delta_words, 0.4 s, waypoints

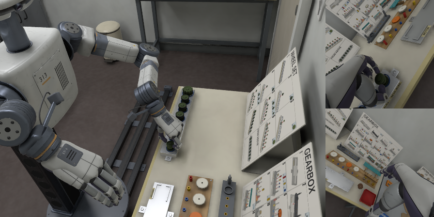R -200 537 358, 0 100 0, 96 0 -26, 96, tips 15 -12 123, 21 106 124, 4 106 125, -13 107 122, -28 104 102. L -47 834 717, 0 100 0, -76 0 65, 18, tips 17 -24 106, 19 -69 108, 7 -45 63, -10 -43 56, -22 -41 51. Base. Camera 872, -6 67 74, 100 9 0

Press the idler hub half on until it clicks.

R right 0 tipaway 0 L up 4 cw 1 open 2t500502500i498496500m500500507r500503505l500502505 B500501500
